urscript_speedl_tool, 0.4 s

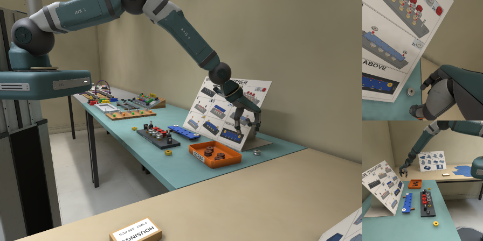R 241 239 807, -1 100 -1, 100 1 5, 26, tips 15 18 124, 15 75 125, 6 43 74. Base. Camera 331, 0 24 97, 100 0 0

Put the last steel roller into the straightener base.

speedl(in_tool([0.001, 0.086, 0.090, 0.00, 0.02, 0.03]), a=5)
rq_move(187)
set_thumb([0.000, 0.000, 0.000])
set_index([0.000, 0.000, 0.000])
set_middle([0.000, 0.000, 0.000])
set_base([0.000, 0.000, 0.000])
